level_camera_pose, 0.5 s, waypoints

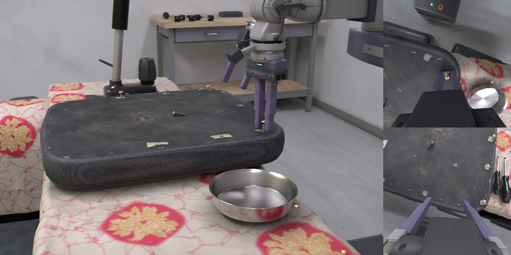R 114 261 1158, -41 88 -22, -47 0 88, 80. L 150 289 874, 0 100 0, 58 0 -82, 18. Camera 378, 0 32 95, 100 1 0
R528565539459588478453500588080 L538572469500600500558500418018

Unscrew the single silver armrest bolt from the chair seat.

R529565539 L538572469500600500600500506010
